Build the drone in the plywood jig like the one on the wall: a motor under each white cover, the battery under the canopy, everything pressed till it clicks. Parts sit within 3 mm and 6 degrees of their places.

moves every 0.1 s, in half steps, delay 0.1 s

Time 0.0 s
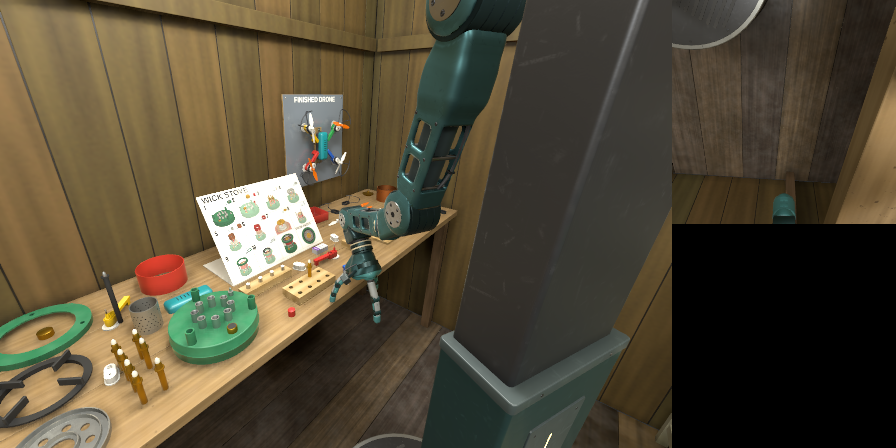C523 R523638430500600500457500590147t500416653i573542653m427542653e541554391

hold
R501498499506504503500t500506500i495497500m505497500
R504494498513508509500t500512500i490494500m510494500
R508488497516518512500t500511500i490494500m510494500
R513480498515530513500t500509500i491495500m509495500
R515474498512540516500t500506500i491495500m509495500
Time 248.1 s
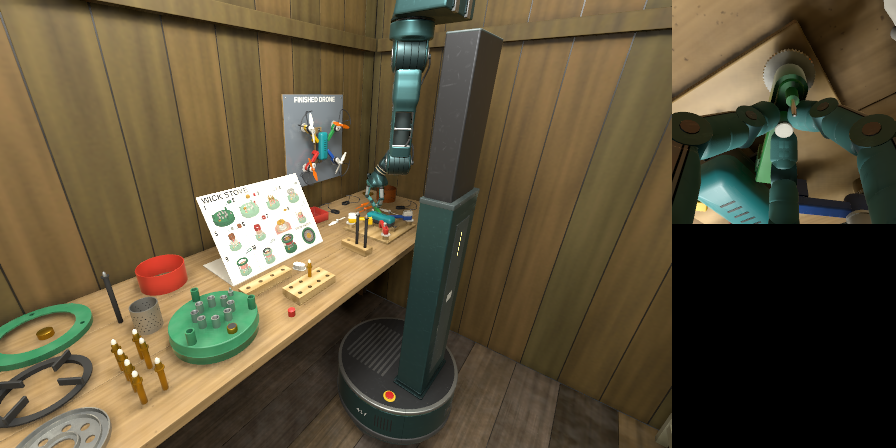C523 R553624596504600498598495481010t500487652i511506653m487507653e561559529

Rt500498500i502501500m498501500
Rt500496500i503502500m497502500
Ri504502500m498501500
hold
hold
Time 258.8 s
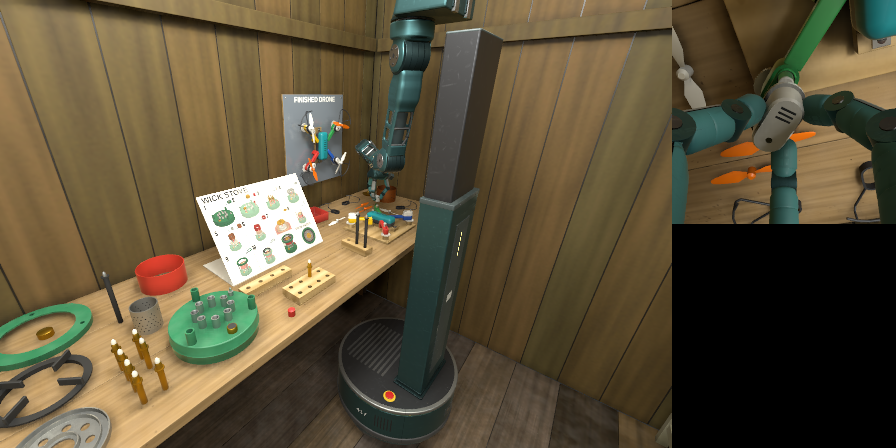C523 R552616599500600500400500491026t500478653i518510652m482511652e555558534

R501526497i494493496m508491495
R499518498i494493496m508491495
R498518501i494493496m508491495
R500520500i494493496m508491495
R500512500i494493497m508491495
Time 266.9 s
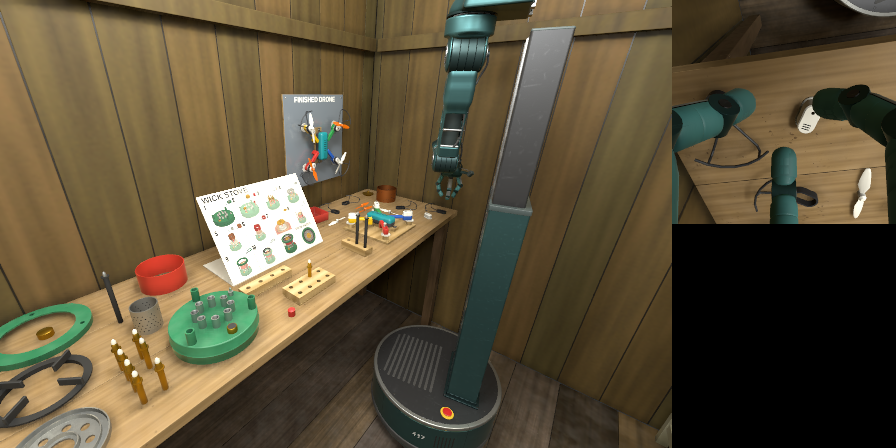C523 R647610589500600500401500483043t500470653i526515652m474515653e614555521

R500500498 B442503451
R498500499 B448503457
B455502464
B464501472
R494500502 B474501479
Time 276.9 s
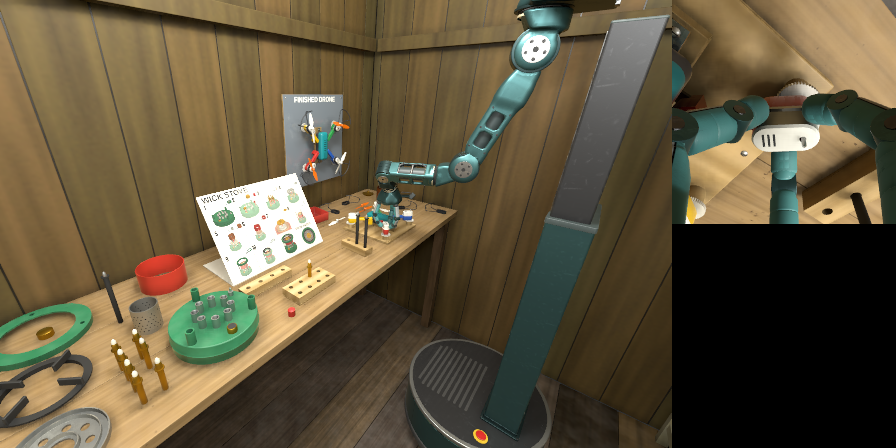C523 R557624536500600499452499412030t500479652i520512652m478513653e607554494

Rt500491500i506503500m495503499
Rm497502500
Ri502501501
R500496500t500503500i498499501m502499500
R501478502t500505500i497498501m505497500
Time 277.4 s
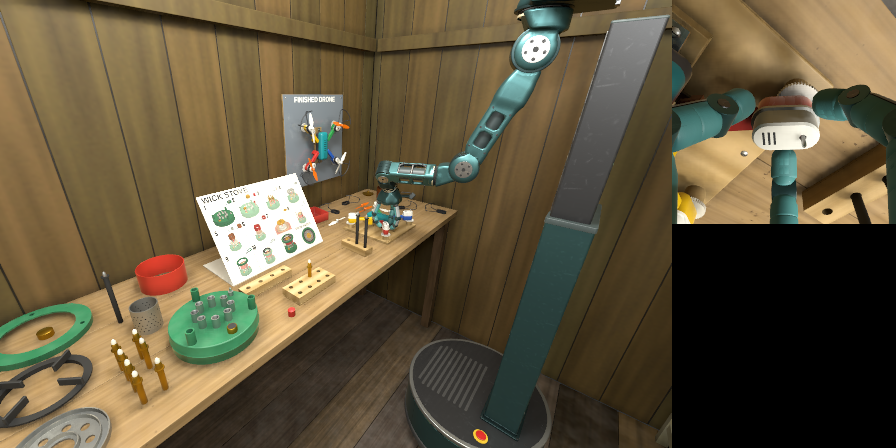C523 R557623536500600499452499412042t500471652i525515653m474515653e607554494

R506458504500502500500t500505500i496497500
R527452512500510500500t500505500i495497500m504497500
R553458525500518500500t500505500i495497500m505497500
R581472538500526500500t500505500i495497500
R597482546500532500500t500505500i495497500m505497500
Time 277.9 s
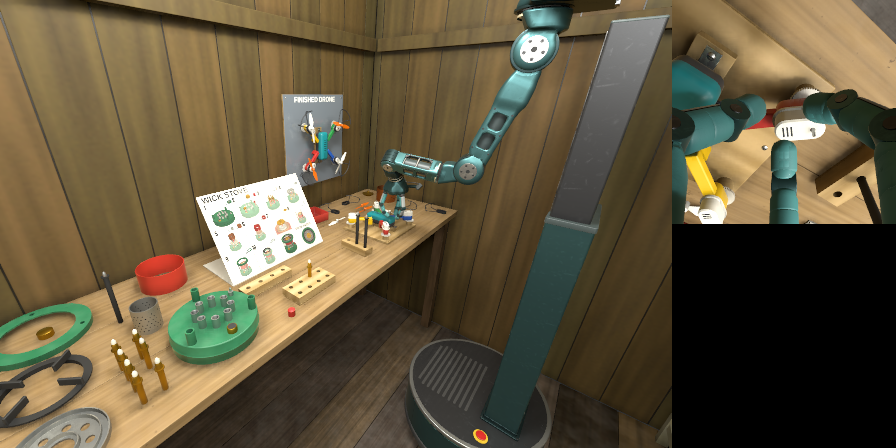C523 R568613541500600499441499419026t500479652i519511653m481511653e614556493

R594490543499532498500t500505500i495497500m505497500
R581492538501528497500t500505500i495497500m505497500
R564494531501524497500t500505500i495497500m505497500
R547496523502518499500t500505500i495497500m505497500
R525496513502510499500t500505500i495497500m505497500
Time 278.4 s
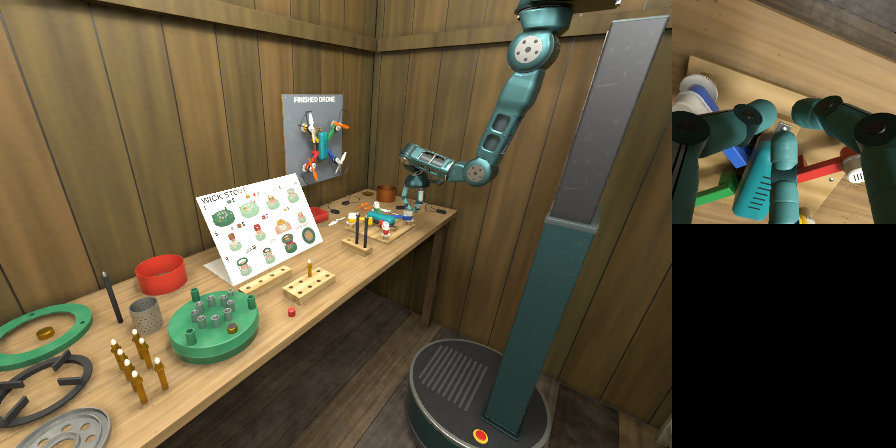C523 R588610550500600499423499436010t500487652i511507653m488507653e622558493

R509498505t500505500i494497499m505497499
Rt500505500i494497499m505497499
Rt500505500m505497500
Rt500502499i497498499m502499499
Rt500505498i493496497m506497497 B505500500
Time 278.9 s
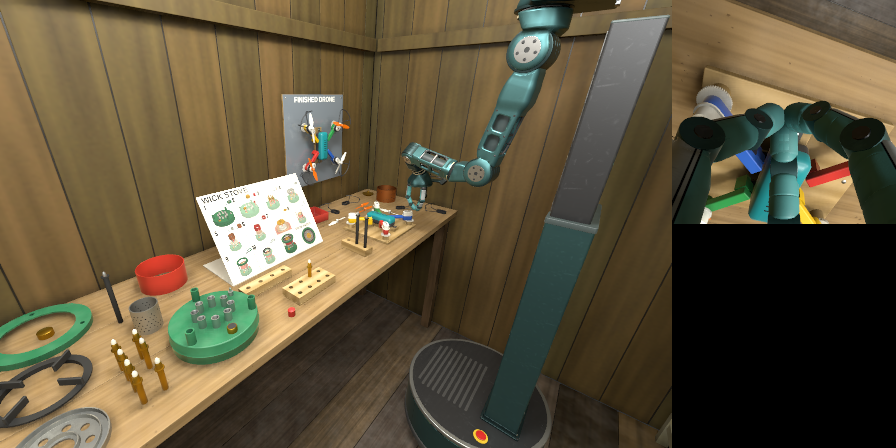C523 R589610551500600500422500437000t500492653i507504654m493504653e622558493

Ri493496496 B514500500
B525500500
B535500499
Rm506497497 B544500499
B551500499
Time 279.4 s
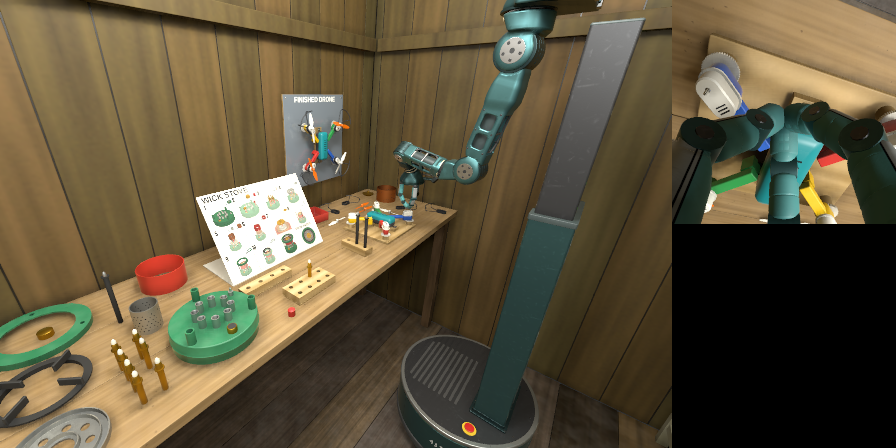C523 R578610561500600500422500437000t500492653i506504653m493504653e610558503

B557500499
B561500499
B565500499
B567500499
B567500499
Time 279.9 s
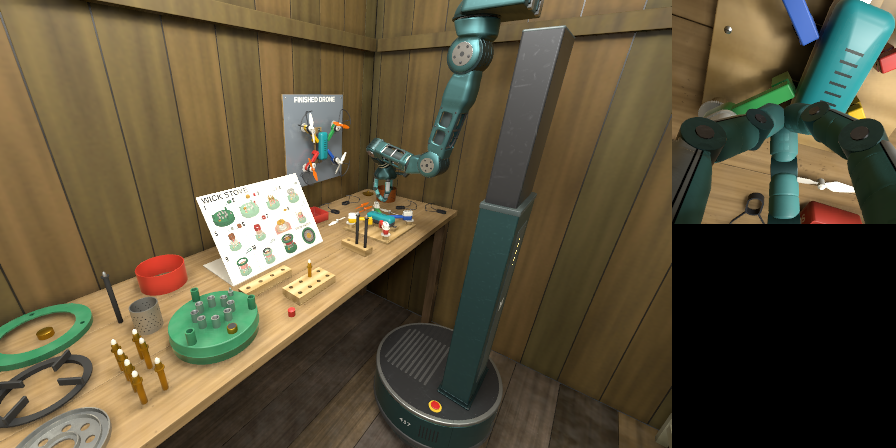C523 R552610583500600500422500437000t500492653i506504653m493504653e585558526

B565500499
Ri494497497 B562500499
B557500500
Rt500504497 B551500500
B544500500
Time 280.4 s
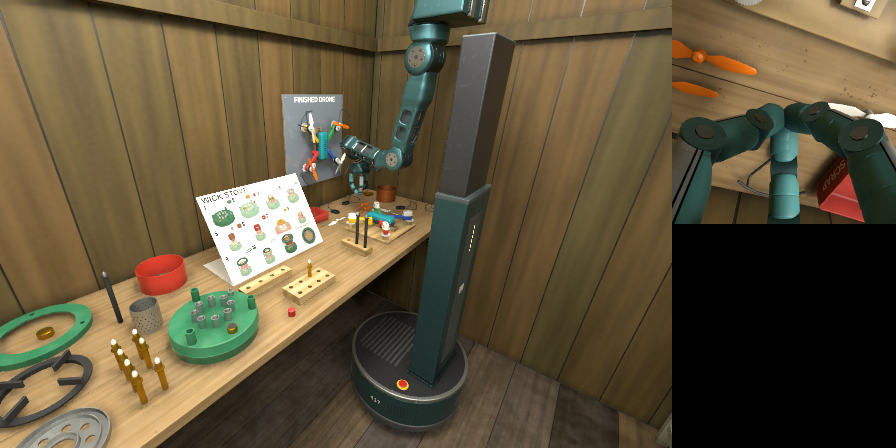C523 R527610605500600499422500437000t500492653i507504653m493504653e560558547

B536500499
Rt500504498 B527500499
B517500500
hold
R505498496
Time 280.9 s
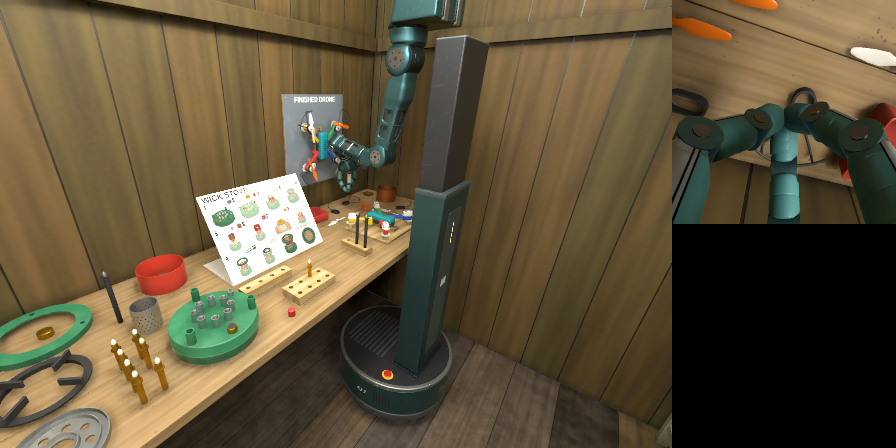C523 R517611614501600499422500437000t500492653i507504653m493504653e550558556

Rm505497497
Ri495497497
hold
hold
R513506485502502504500
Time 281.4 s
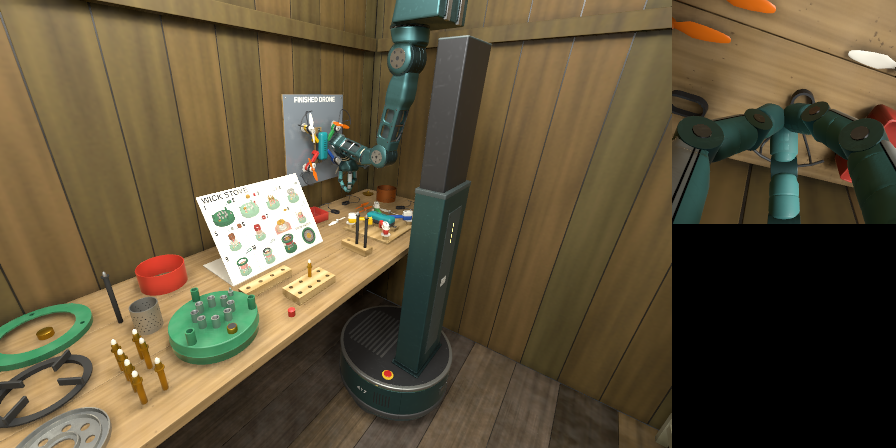C523 R518610613500600500422500437000t500492653i507504653m493504653e550558555

R533510467505504506500
R548516452507504510500
R555522451509506516500
R546536481515510524500
R530546522519512527500
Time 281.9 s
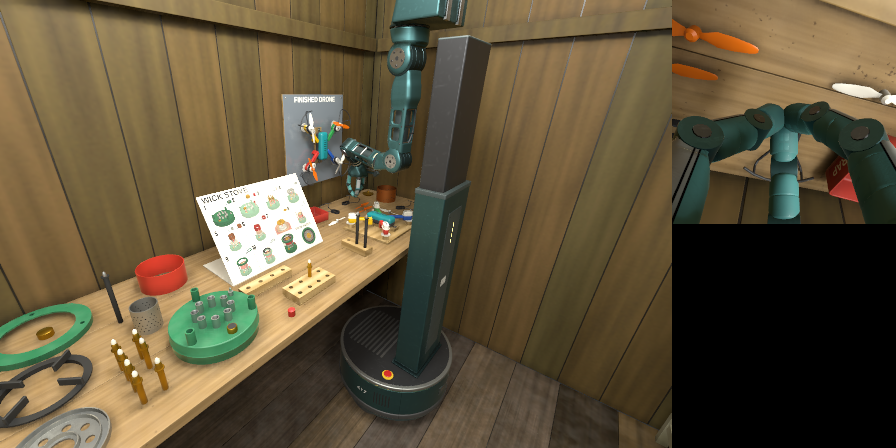C523 R529616604487599508419495442000t500492653i507504653m493504653e565559540

R504542566517510523500
R481530599515508518500
R469522611510506513500t500504498
R470518608509506509500
R476514597508504507500
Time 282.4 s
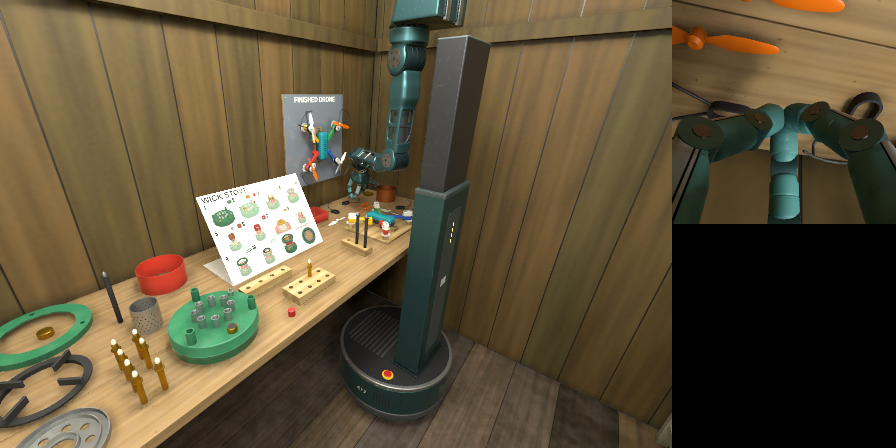C523 R525625629472594521416487447000t500492653i507504653m493504653e558559551

R479512584507504506500
R484512567506504504500
R487512550504502505500
R493508527
hold
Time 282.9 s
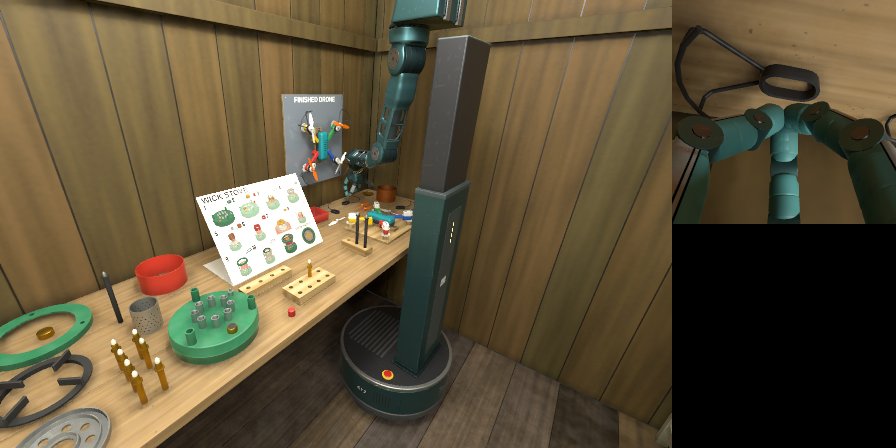C523 R521628646469591525416485448000t500492653i507504653m493504653e552556564

hold
R501498497
R500502500
R496518506
R492534512502500499500
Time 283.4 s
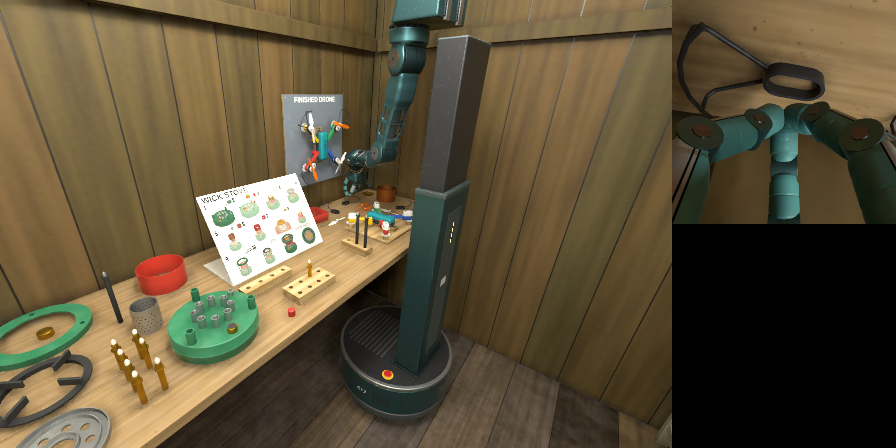C523 R520629646469591526416486448000t500492653i507504653m493504653e551556565

R493538514
R494534511m504497497
R498522505
R501510502
R505504502t500503498
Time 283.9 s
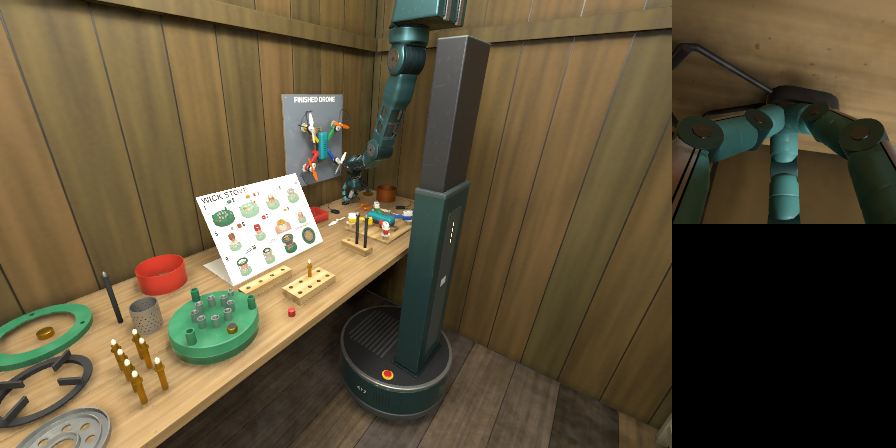C523 R519637649469591527416486448000t500493652i507504653m493504652e549554571

R509504505i496497497
R513504509
R519504513
R526502519
R530502524t500502499
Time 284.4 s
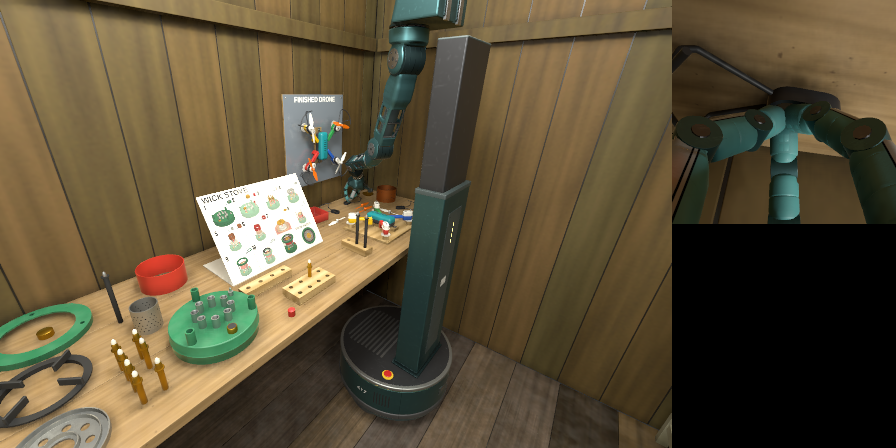C523 R523637652469591527416487448000t500493652i507504653m493504652e550553573

R534502526
R537502529
R537502529
R533502525
R527502521t500502499i496498498
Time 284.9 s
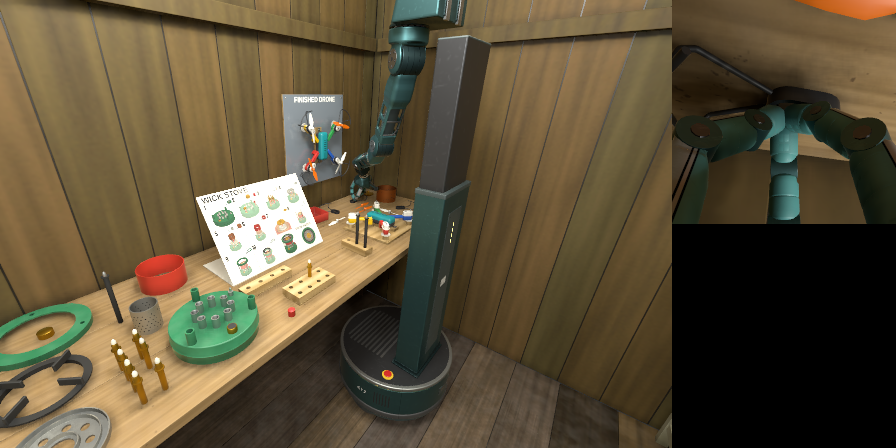C523 R532637660469591526416486448000t500493652i507504653m493504652e552551579

R523502516
R517502512
R510502508
Rm504498498
hold
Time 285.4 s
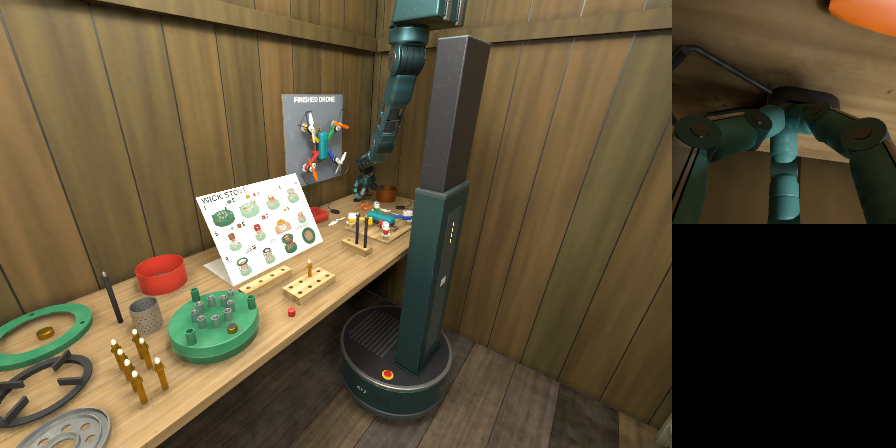C523 R536637663469591527416486448000t500492652i507504653m493504652e553550582

R502494499t500502499
R501486497
R500488500500502500500
hold
R498498501
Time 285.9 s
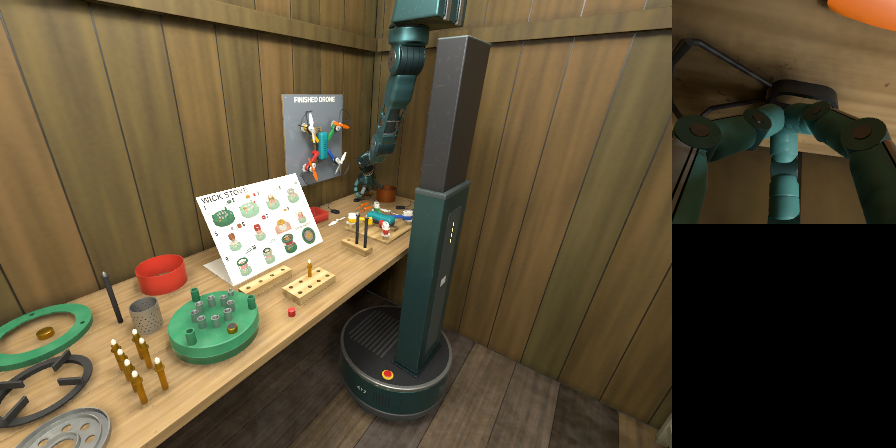C523 R536635663469591527415486449000t500492652i507504653m493504652e553550581

hold
R500498500
R502492499498504501500t500495500i503502499m497501499
R502486499496508502500t500482501i516509501m486508501
R503488497495512502500t500474501i523513501m478513501
R502492495495516502500t500479500i520512501
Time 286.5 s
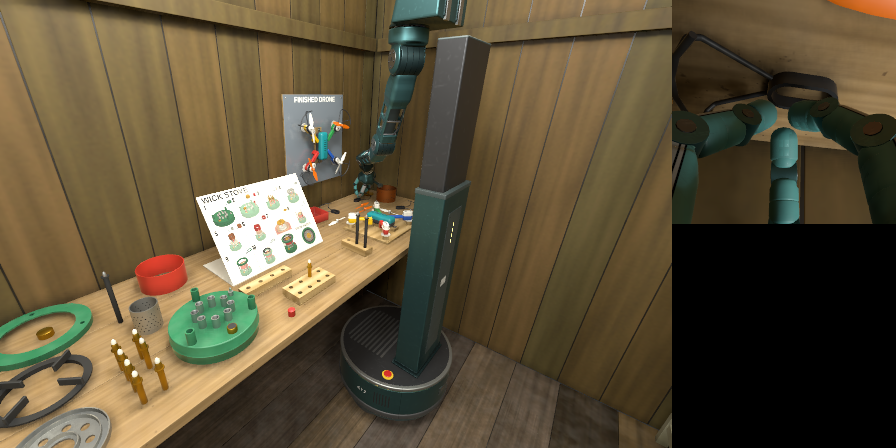C523 R536632662470592526413484454027t500476653i519511653m482510653e553551580

R503496497493518503500m488507500
R503496497493520503500t500497499
R505496496493522503500i501501499
R505494496491524504500t500501500
R505494496489526505500
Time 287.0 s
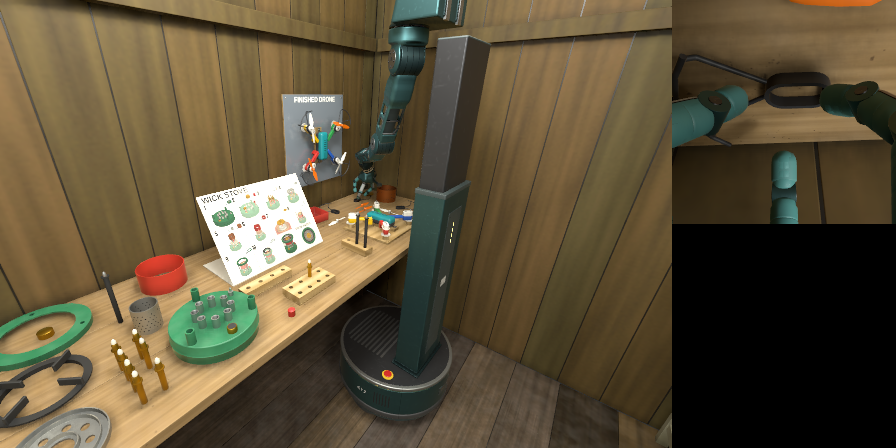C523 R538631661472592526406479474052t500465652i530517653m470517653e552550582

R506494493489530505500i499500500m501500500
R506494493487532506500
R507494492487534506500
R509494491487538506500
R507492492485542507500
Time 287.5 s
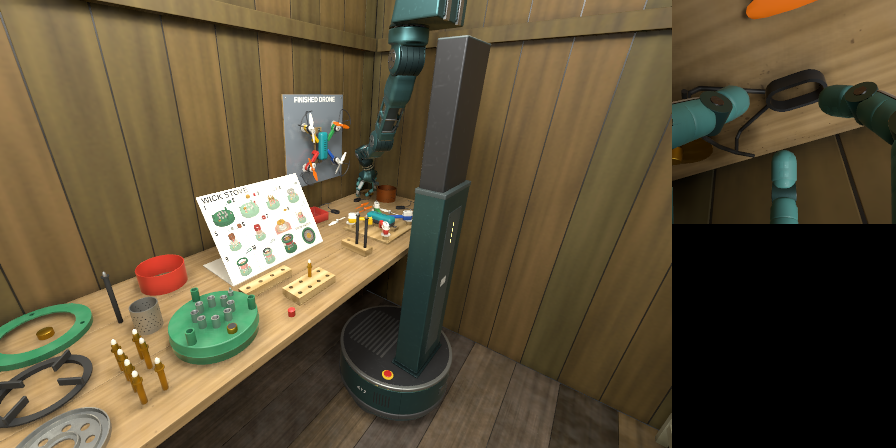C523 R540630659475594524404472507051t500466652i529517653m471517653e552547586

R507490490484546507500
R508490490483548506500
R510492489483548506500
R508490490485548507500
R508490490485548507500
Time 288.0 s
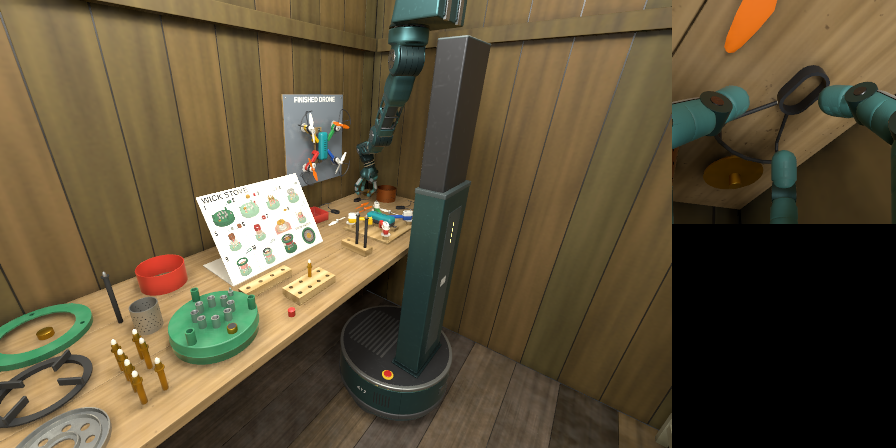C523 R542627656479596521420471553051t500466652i529517653m471517653e552543593

R508490490485550505500
R508492490486550504500
R508492490487548506500
R508492490487548506500
R508490490489550505500
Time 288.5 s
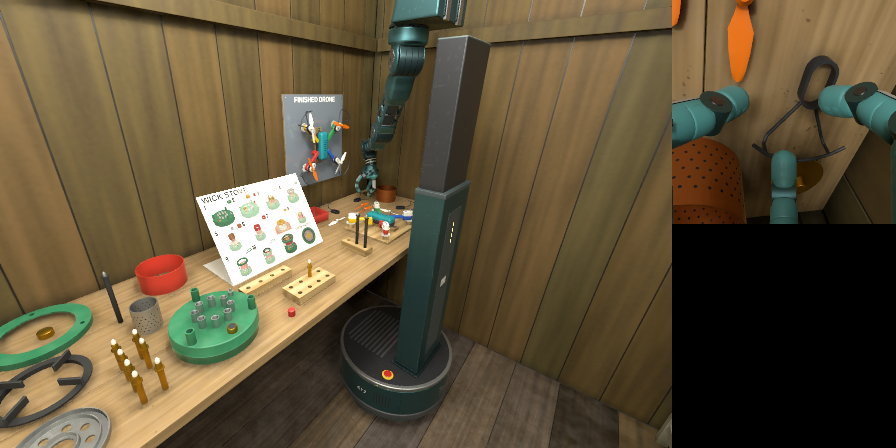C523 R544625653483597517455477586051t500466652i529517653m471517653e555540598

R511490491489548505500
R509492491489546505500
R510494493490544502500
R509494491490542502500
R508494494493540503500
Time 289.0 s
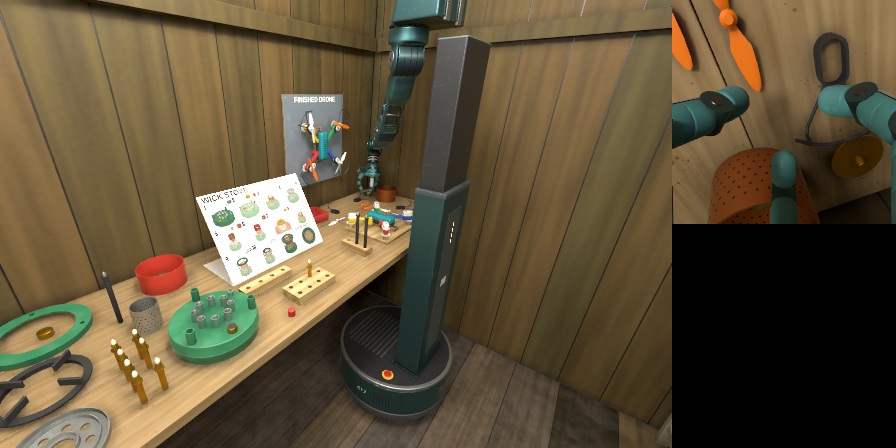C523 R547623651487598514497485599051t500466652i529517653m471517653e558539598

R508496494493538503500
R509496496493538503500
R510496498493540503500
R510496498493542503500
R511498500495542502500
